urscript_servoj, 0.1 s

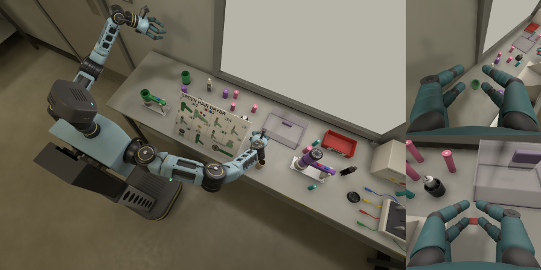R joints 84 83 -115 65 -28 26 -154, 534 -614 882, 73 7 -68, 10 -100 0, 9, tips 19 -14 129, 19 12 128, -19 16 131, -19 -15 130. L joints 81 18 -33 67 -115 81 -102, 680 83 1230, 56 -57 -60, -71 -71 0, 30, tips 19 23 131, 19 -23 131, -19 -23 131, -19 23 131. Torso joints 700. Base. Camera -41 -573 1997, 35 21 -91, 47 -88 -2
servoj([1.4666, 1.4467, -2.0018, 1.1297, -0.4957, 0.4621, -2.6906]) # right
rq_move(234) # right
set_thumb([0.019, -0.014, 0.129]) # right
set_index([0.019, 0.012, 0.128]) # right
set_middle([-0.019, 0.016, 0.131]) # right
set_ring([-0.019, -0.015, 0.130]) # right
servoj([1.4186, 0.3082, -0.5817, 1.1618, -2.0083, 1.4108, -1.7769]) # left
rq_move(187) # left
set_thumb([0.019, 0.023, 0.131]) # left
set_index([0.019, -0.023, 0.131]) # left
set_middle([-0.019, -0.023, 0.131]) # left
set_ring([-0.019, 0.023, 0.131]) # left
set_torso([0.700])
set_base([0.000, 0.000, 0.0000])

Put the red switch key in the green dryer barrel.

servoj([1.5828, 1.6001, -1.9408, 1.1821, -0.7294, 0.6122, -2.5571]) # right
rq_move(255) # right
set_thumb([0.019, 0.004, 0.120]) # right
set_index([0.019, -0.013, 0.113]) # right
set_middle([-0.019, -0.017, 0.112]) # right
set_ring([-0.019, 0.017, 0.112]) # right
set_index([0.019, -0.024, 0.131]) # left
set_middle([-0.019, -0.024, 0.131]) # left
set_ring([-0.019, 0.024, 0.131]) # left
